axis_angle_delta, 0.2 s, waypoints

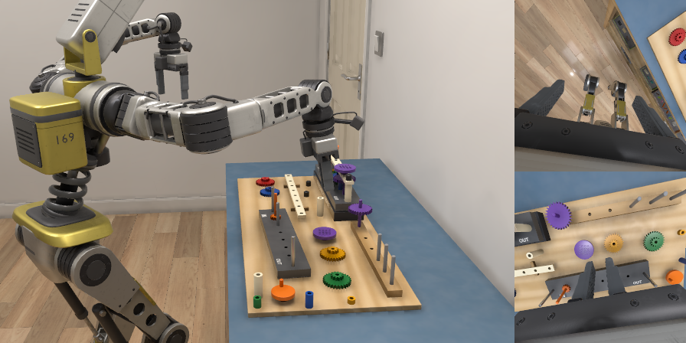R 320 -549 178, 13 -10 -99, -61 -79 0, 18. L 387 116 290, 0 0 -100, 0 -100 0, 110. Base. Camera -598 -1260 610, 66 67 -33, 71 -70 -1

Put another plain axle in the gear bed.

right position: 1.2 -9.6 -1.8; rotation: -0.81 -0.33 -0.48 0.4
base: 0.0 0.1 0.0
